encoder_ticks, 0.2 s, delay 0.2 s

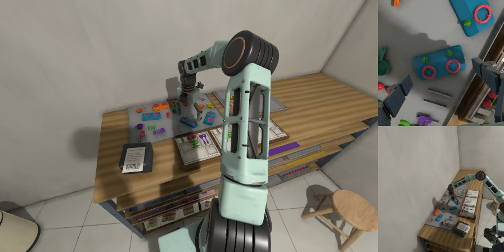R joints 32 45 35 83 -28 61 -117, 591 -97 48, -1 0 -100, -81 -59 1, 118. Torso joints 263. Base. Camera -3 108 602, 67 -23 -70, -33 -94 0
2408,2561,2442,2989,1733,2746,712,118,263,0,0,2048

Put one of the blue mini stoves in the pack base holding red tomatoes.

2410,2563,2442,2993,1731,2736,710,118,263,0,0,2048
